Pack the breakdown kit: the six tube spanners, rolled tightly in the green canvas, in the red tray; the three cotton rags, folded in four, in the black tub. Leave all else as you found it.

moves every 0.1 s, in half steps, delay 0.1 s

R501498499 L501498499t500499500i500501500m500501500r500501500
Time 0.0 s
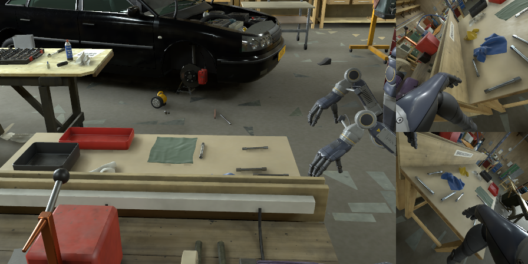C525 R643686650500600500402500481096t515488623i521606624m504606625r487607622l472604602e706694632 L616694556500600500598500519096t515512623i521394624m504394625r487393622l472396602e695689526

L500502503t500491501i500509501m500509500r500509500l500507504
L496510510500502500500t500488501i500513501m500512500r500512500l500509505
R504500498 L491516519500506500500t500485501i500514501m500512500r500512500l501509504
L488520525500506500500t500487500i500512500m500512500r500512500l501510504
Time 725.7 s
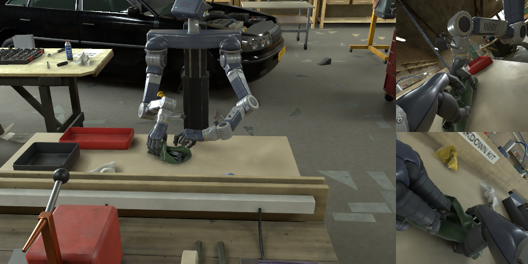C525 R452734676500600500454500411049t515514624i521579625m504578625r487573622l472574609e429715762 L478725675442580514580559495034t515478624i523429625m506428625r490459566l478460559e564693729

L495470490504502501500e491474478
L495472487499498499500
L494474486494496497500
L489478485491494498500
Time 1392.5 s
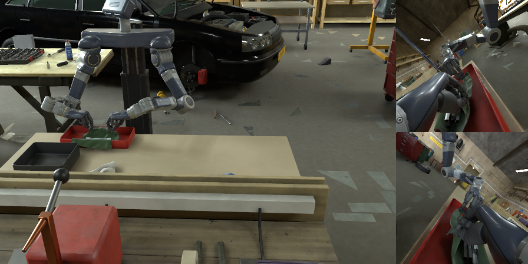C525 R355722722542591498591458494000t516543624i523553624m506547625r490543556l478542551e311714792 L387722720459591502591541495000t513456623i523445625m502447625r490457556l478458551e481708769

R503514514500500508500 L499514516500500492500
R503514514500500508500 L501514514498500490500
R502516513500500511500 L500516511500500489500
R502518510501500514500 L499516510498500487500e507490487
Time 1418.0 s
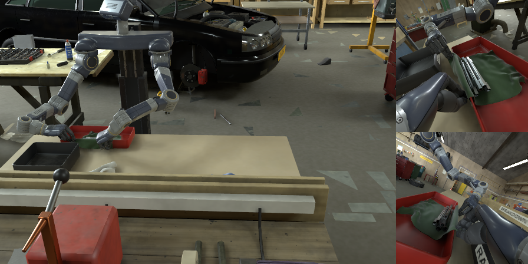C525 R339725692556581515583446486000t515541625i522554626m506550626r490543556l478542551e304702759 L384733688502594534600500494000t515456624i522451625m506455625r490460559l479460554e462684722

Lr500499498l500499498
Lr500499498
Ll500499499
Lr499499499l500499499
Lr499499499
Lr499498499
hold
Lr500499500
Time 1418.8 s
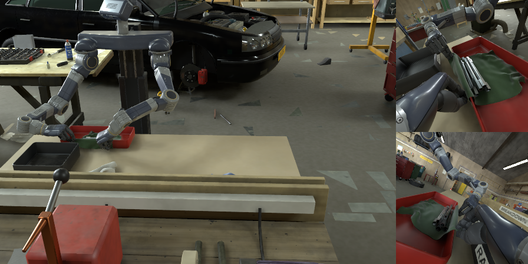C525 R339725692556581515583446486000t515541625i522554626m506550626r490543556l478542551e304702759 L384733688502594534600500494000t515456624i523451625m506455625r490457556l478458551e462684722

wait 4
R500496503497500500500 L503494497497500503500t502479490i498509496m499508494r500501501l500500501
R500492506493502502500 L504490493496500507500t501495497i500496501m500495499r500500503l501501503
R500488506489504503500 L505486488495500512500t500514500i501486500m501481500r500503506l501502507
R500486506487504502500 L507482487493500513500t499522501i500485500m501478501r500502505l500501505
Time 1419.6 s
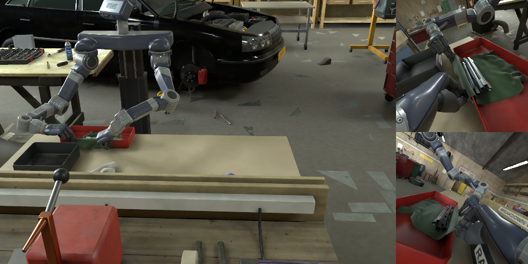C525 R339724692555583510583446487000t515541625i522554626m506550626r490543556l478542551e304704761 L385731686498595532600504494000t516456623i524446626m506448624r490458559l479460554e463684723

R502486507487504502500 L511480485492500514500t499520502i500489499r500501503l500501502
R502488507487504502500 L512480487492500514500i500491500r500500502l500500502
R502488507489502500500 L512482490492502517500r500500502
R502490507490502502500 L517482491492502517500m500499500r500500502
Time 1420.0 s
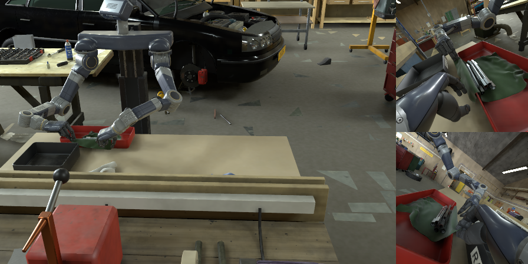C525 R339722693555584501583446490000t515541625i522554626m506549626r490543556l478542551e305706764 L386727683487596526599515493028t515475625i524432625m506431625r490459563l478460558e466686724

R502490507490502502500 L518482492494502516500r500500502l501500501
R502490507492502500500 L518482492495502517500r500500502
R500490508492502500500 L515480492494502519500
R500490508489502500500 L518480492492502517500
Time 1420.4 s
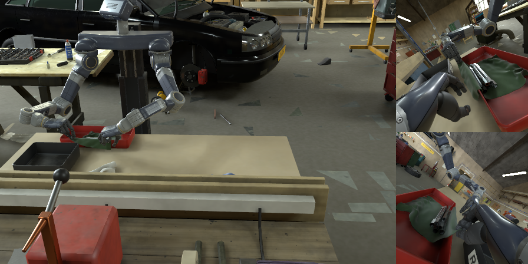C525 R339720694554584494584446492000t515541625i522554626m506549626r490543556l478542551e306708767 L389724680475594522596528491030t515476625i524431626m506431625r490459566l479461559e469688727

R502490510489502500500 L518482492494504516500
R502492510492502500500 L520484494495504517500
R502492510492500500500 L518482495495502517500
R502492513489500500500 L518484495492502514500
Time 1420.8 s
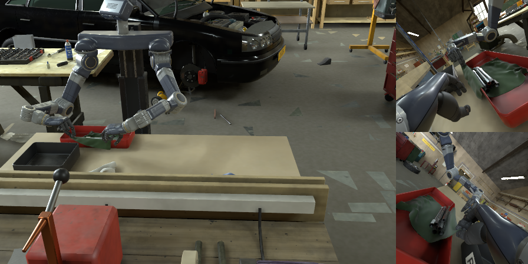C525 R339718696553584486584446496000t515541625i522553626m506549626r490543556l478542551e307710770 L393719678462591517590540487030t515476625i524431626m506431625r490459566l479461559e471690729

R504492517487502499500 L521484495492502514500
R502492518487502499500 L522484496493502513500e512500505
R502494518487500502500 L520484496495502512500e510498504
R502496521489500500500 L517484496495500512500e507500504
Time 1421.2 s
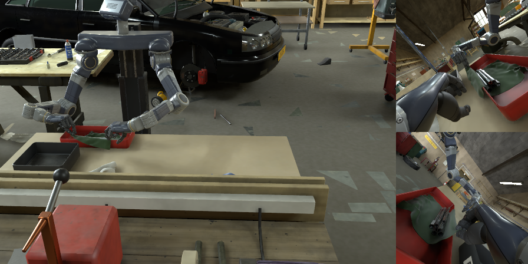C525 R340717698553582478584446500000t515541625i522553626m506549626r490543556l478542551e309713775 L397716676455588514587547483030t515476625i524431626m506431625r490459566l479461559e474691730

R504498522490500499500 L513486498495500509500
R504500522490500499500 L508490500494498503500
R502502518493500499500 L506492500
R501502514
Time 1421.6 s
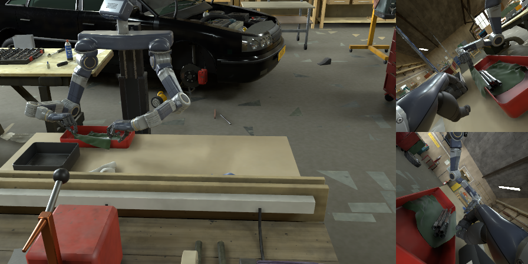C525 R340717702553580473584445504000t515541625i522553626m506549626r490543556l478542551e313715779 L399714676451587510585550483030t515476625i524431626m506431625r490459566l479461559e476691732

R499500507499500501500 L501496501
hold
hold
hold
R502500507 L500500503
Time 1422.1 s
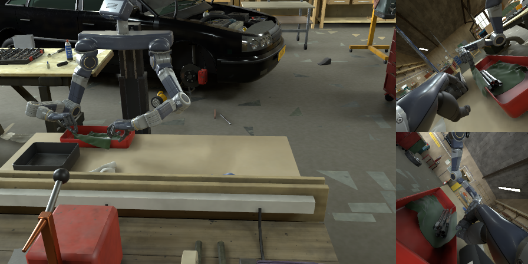C525 R340717703553580472584446504000t515541625i522553626m506549626r490543556l478542551e313716780 L399714675451587511585550483030t515476625i524431626m506431625r490459566l479461559e476691731

R503502508 L500502503499500501500
R503504511 L501504501
R502506513 L500504500
R502506513499500499500 L500506500499500501500
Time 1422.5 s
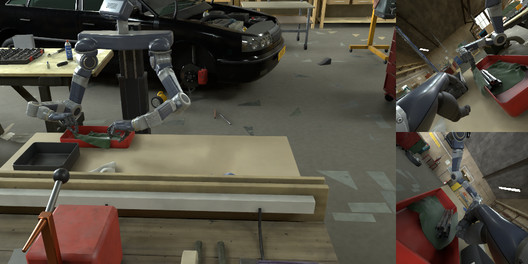C525 R341718705553580472584446504000t515541625i522553626m506549626r490543556l478542551e315717781 L399715675451586510585550483030t515476625i524431626m506431625r490459566l479461559e475691732

R503506511 L500506500
R503506511 L500506500501500501500
R503506511 L500508497503502503500
R503508511 L501510496503504503500
